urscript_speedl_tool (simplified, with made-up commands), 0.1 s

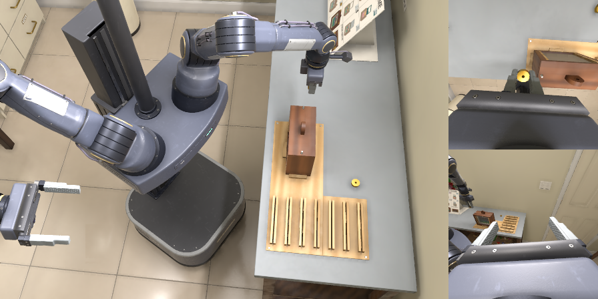R -377 856 332, 98 21 0, 4 -16 -99, 110. L 215 1170 875, 1 100 0, -14 0 -99, 24. Base. Camera 2169, -5 87 48, 100 6 0

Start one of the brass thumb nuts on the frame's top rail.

right: speedl(in_tool([0.000, 0.000, 0.000, 0.00, 0.00, 0.00]), a=5)
right: rq_move(0)
left: speedl(in_tool([-0.065, 0.127, -0.042, 0.02, 0.03, -0.58]), a=5)
left: rq_move(255)
set_base([0.000, 0.000, 0.00])
